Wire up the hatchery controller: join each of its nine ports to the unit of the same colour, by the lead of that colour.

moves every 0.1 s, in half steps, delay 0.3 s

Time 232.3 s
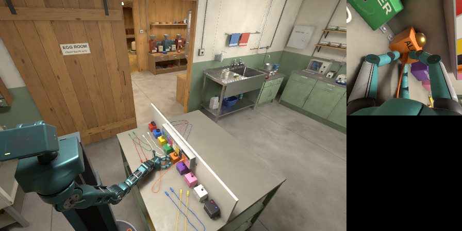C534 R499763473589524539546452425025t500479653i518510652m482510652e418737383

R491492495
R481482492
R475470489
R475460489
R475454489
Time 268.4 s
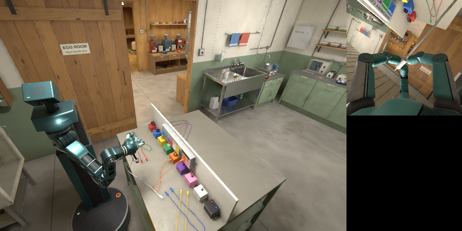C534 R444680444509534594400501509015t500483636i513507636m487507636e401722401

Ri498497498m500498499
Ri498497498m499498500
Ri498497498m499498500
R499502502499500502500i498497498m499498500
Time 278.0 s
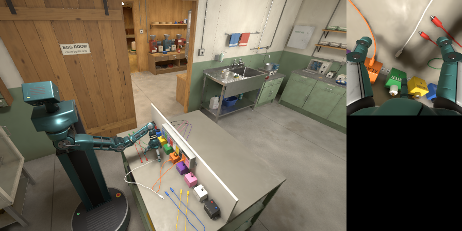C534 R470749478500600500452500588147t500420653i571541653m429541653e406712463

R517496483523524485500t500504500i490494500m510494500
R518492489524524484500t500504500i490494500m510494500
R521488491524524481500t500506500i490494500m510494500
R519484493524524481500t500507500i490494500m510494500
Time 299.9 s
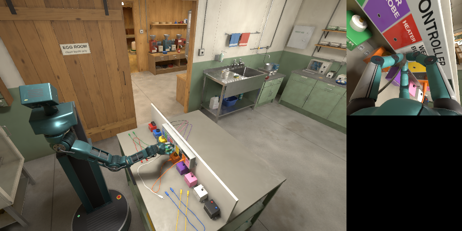C534 R505730476582538544557454432007t500489650i511507650m491505650e408724431

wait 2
R515500507
R509500505
R506498502
R502498501t500522486i472484478m528484478
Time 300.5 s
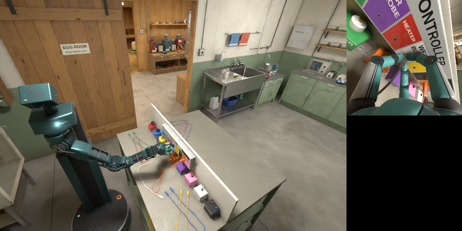C534 R505731476582537544557454432007t500489650i511507650m491505650e408724431

Rt500508496i489494494m510494494
Rt500499500i500500499m500500501
Rt500499500i501500500m499500500
Rt500499500i501501500m499500500
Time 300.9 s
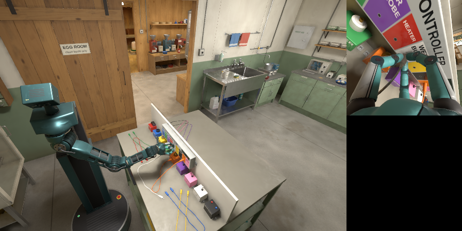C534 R505731476582537544557454432007t500489650i512507651m491505650e407725431

Rt500499499i502501500m499501499
Rt500499499
Rt500499499i503502501
hold
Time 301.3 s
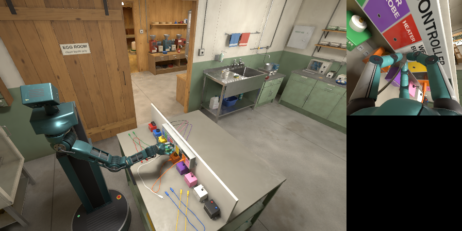C534 R505730476582537544557453432011t500486651i513507650m488507651e407725431

Ri504502501
Ri504502502
Ri504503502
hold
Rt500498501i507504503m497502501
R497496497t500495501i510506503m495503501
R491488495t500495502i512507504m495503501
R485476493t500496502i511506504m496502501
R479466490i508505503
R474458488500502500500t500498501i501501501m498501501
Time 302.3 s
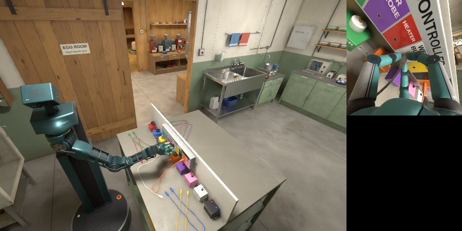C534 R505730475582536544557453432021t500481651i517510651m484509651e406725431

R468452491502506501500t500499500i495497499
R463460500500514503500i494496499
R458474509500524503500i495497499
R454488516502530504500
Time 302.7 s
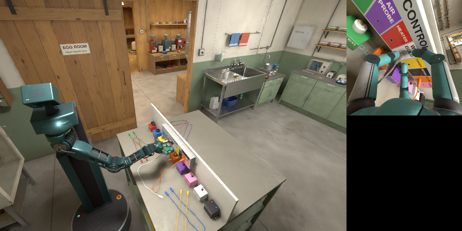C534 R500722473583536543556453432032t500478653i525515654m481511652e405727430

R452494522503534505500
R451496524502538507500
R451498524502538507500
R452498522502538507500
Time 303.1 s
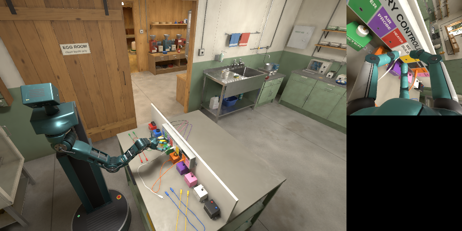C534 R491717475588539528544456422028t500478652i520511653m481511652e399732436

R452500522500538506500
R452498522502538504500
R452498522503536505500
R452498522502536507500
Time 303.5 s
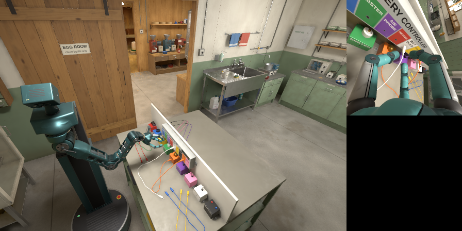C534 R481717479590543503523459412028t500478652i520511653m481511652e392734445

R454498524500538506500
R454498524500538506500
R454498524502538507500
R454498524502538507500
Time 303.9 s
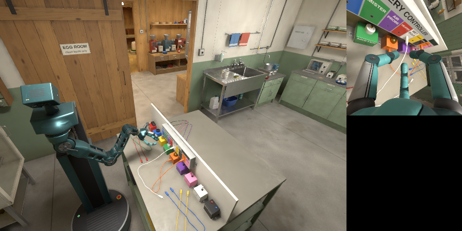C534 R471717483586547480500460408028t500478652i520511653m481511652e387734455

R455498522500538506500
R453498521500538506500
R453498521502538507500
R455498522503538505500
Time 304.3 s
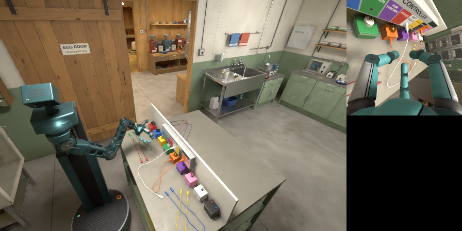C534 R460716487575551458477461411028t500478652i520511653m481511652e383730466

R455498522502536507500
R456500521502536507500
R459498520500534506500
R467498517502528504500
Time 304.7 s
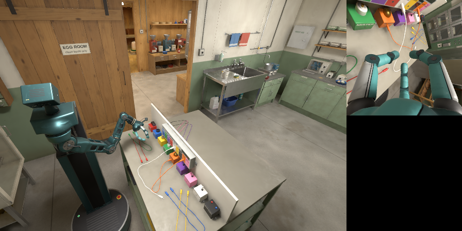C534 R450716491558554440454460420028t500478652i520511653m481511652e381724475

R477498512500520503500
R488500505502510501500
hold
R500500497500500500500
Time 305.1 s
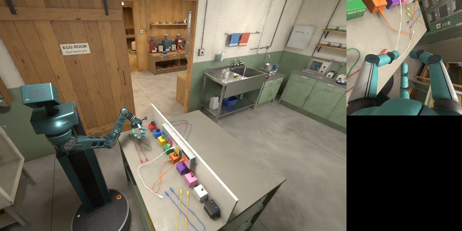C534 R442716494541557429439459432028t500478652i520511653m481511652e381718481

hold
R500506500
R500532500
R500562500
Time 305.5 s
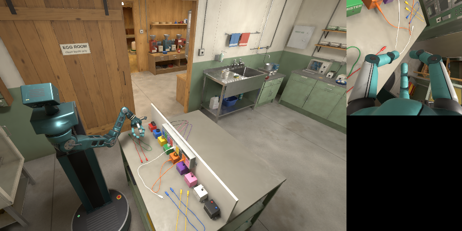C534 R440716495539557428437459434028t500478652i520511653m481511652e380718481

R501590498
R501604498
R500612497
R498610499
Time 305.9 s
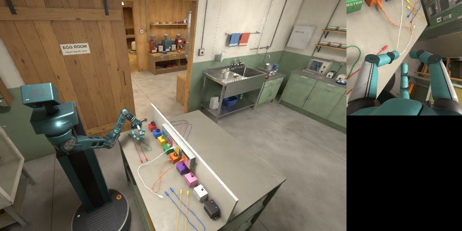C534 R440725495539557428437459434028t500478652i520511653m481511652e378724478

R498598499
R500578500
R500546500
hold
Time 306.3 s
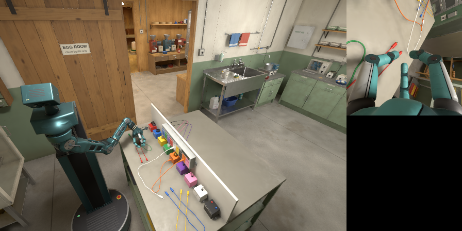C534 R440748494539557427437459434028t500478652i520511653m481511652e374731471

hold
hold
hold
R505502491
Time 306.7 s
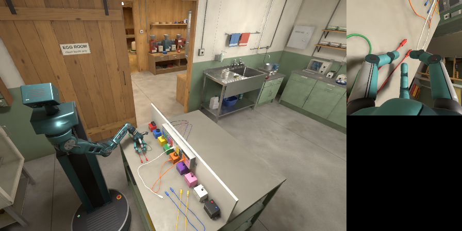C534 R441756494539557428437459434028t500478652i519511653m481511652e373732470

R514506480
R526512464
R535516453502502501500
R536518449
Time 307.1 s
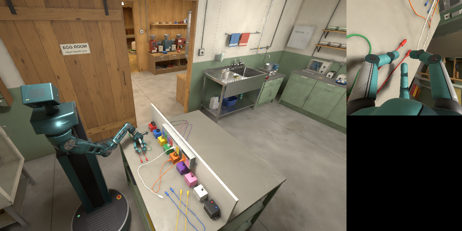C534 R441757493539557428437459434028t500478652i519511653m481511652e374733468

R535518453
R524520465
R514520478
R508516488
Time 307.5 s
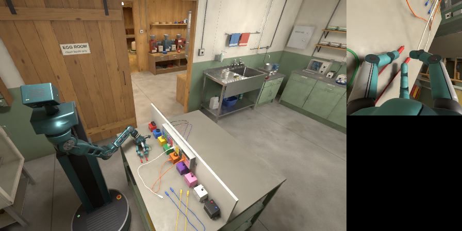C534 R448760484538558428437459434028t500478652i519511653m481511652e376736463

R504514493
R501514496
R498514499t500503500i497498500m502499500
R500510500t500508500i492495500m507496500
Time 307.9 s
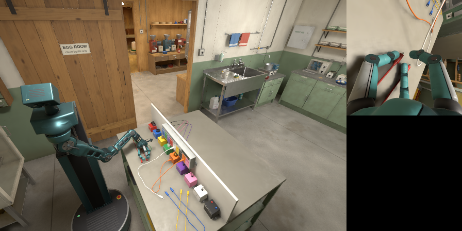C534 R451764479538558428437459434028t500478652i519511653m481511652e376737460

R499510502t500502500i498499499m502499499
R500510500t500503499i494497497m505497498
Rt500503499i495497497m505497498
R498508499m504498499
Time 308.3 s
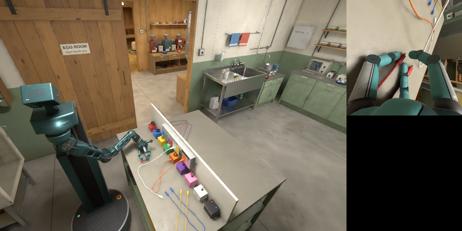C534 R451766479538557428437459434021t500482652i517510653m484510652e376737460

hold
R498504499
hold
R498502499
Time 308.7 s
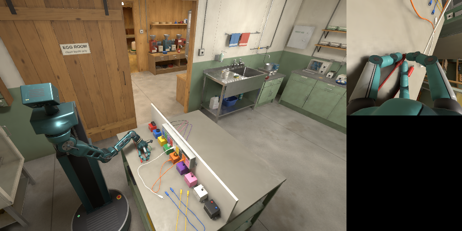C534 R452766479539557428437459434011t500486651i510506650m487507651e376737460

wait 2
R498500499i499499500m504498499
R498498499
R498494499t500502499
R500490500i500500501m503498499
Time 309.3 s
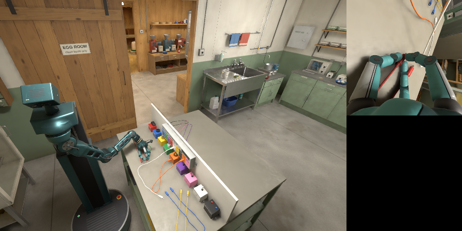C534 R451766479538557428437459434010t500486652i510506650m487508651e376737460

R500486500500502500500
R500482500
R500476500
R498470499
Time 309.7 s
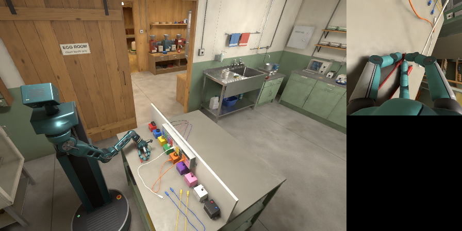C534 R451764479538558428437459434010t500485652i509505651m487507652e376737460

R494454498
R488440498
R484430500500498500500
R486428504502494501500
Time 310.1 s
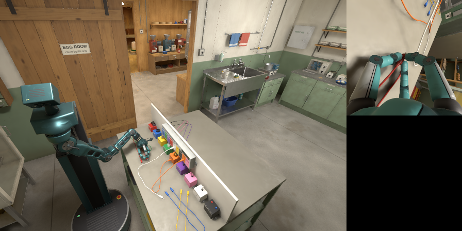C534 R451758479537558427436459435010t500485652i509505651m487507652e377736461

R497430521503486503500
R510434538506478502500
R521436552509472502500
R525436560510466501500
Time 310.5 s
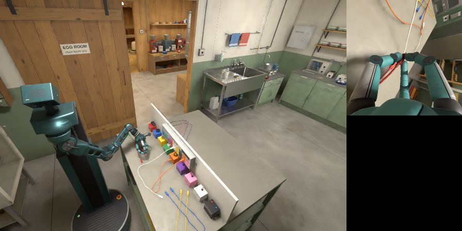C534 R449743481541559431441460431010t500485652i509505651m487507652e378734464

R525436563510464498500
R523434562511464496500
R521430562510464495500
R518428560509464492500
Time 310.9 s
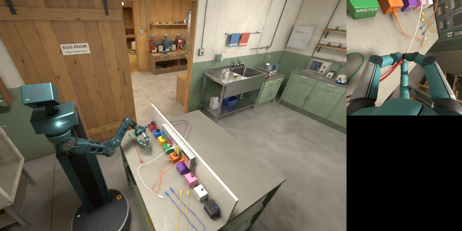C534 R454729493555563446459464416010t500485652i509505651m487507652e382728469

R515426560509464492500
R512422557509464489500
R509420555508466488500m503497498
R504418554509466487500
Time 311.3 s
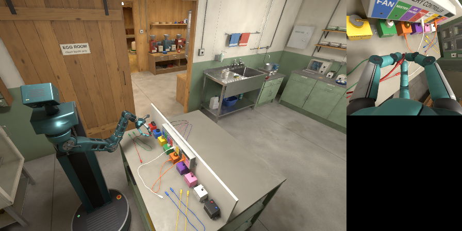C534 R458714507570563467481472406010t500485652i509505651m487507652e386721474

R501416551507466485500
R498416548509466484500
R494414547507466482500
R491412545508468481500
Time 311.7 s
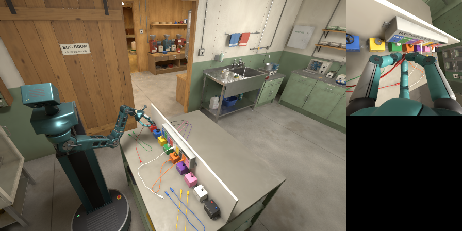C534 R459697519581557490503478402010t500485652i509505651m488507652e389714479

R486410541507470480500
R483410538508470478500
R479408537508470478500m503497499
R477408533507470477500t500502500m503497499
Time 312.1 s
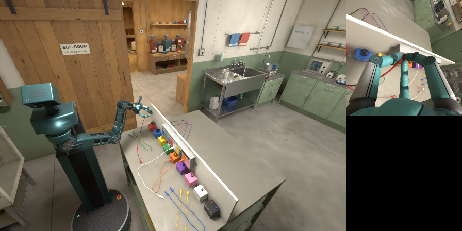C534 R458678530588546513523482404010t500485652i509505651m488507652e392707482

R473408529508470475500m503497498
R468410525508472475500t500503499m503497498
R465408523508474475500i499499499m503497498
R461408522508474472500m502497499
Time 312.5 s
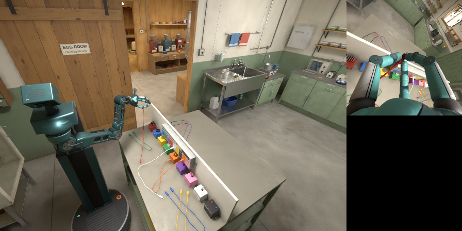C534 R453660537589531532539481410010t500485652i509505651m488507652e394702484

R459410517508474472500m502497499
R454412514508474472500m502496499
R453412509509476471500m503496498
R449414507509476471500m503496498
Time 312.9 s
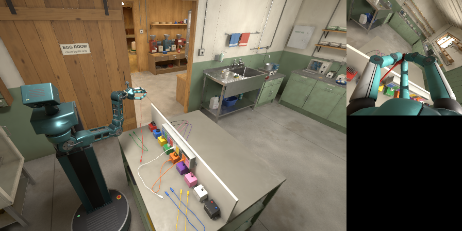C534 R444638543585509553553477418009t500485652i509505650m488507652e396693487

R445414503509478471500m503496498
R443416499509478471500m502496498
R440420496510478469500m502496498
R440422493510480469500m502496498
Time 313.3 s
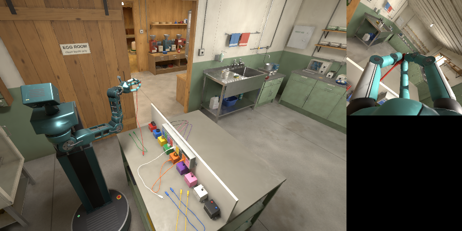C534 R433619545574489566561470427009t500485652i508505650m488507652e397686488

R438424489510480469500m502496498
R438430486509480471500m502496498
R448444487508484475500m502496499
R459458489506490481500m502496499
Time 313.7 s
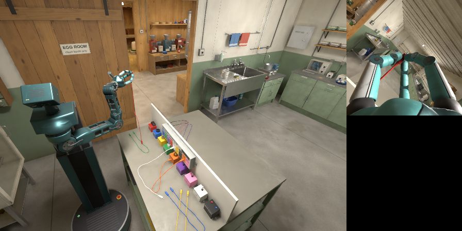C534 R420601543558469575564461434009t500485652i508505650m488507652e398679489

R478478495503494490500m502496499
Rm502496498
Rm502496498
Rm502496498
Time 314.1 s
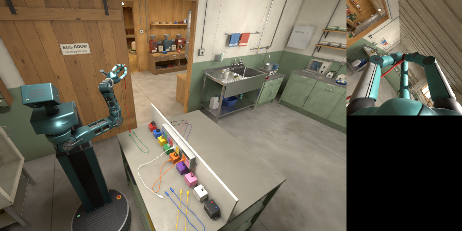C534 R411592541547458578564455437009t500485652i508505650m488507652e399674490

Rm502496499
Rm502496499
Rm502496499
Rm502496498
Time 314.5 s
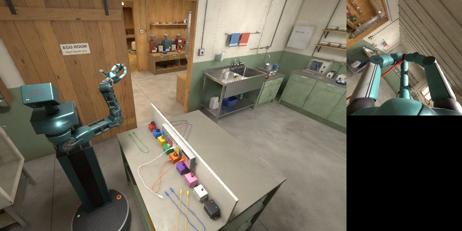C534 R411592541546458578564455438009t500485652i508505650m488507652e399674490

Rm502496498
Rm502496498
Rm502496498
R498498499m502496499
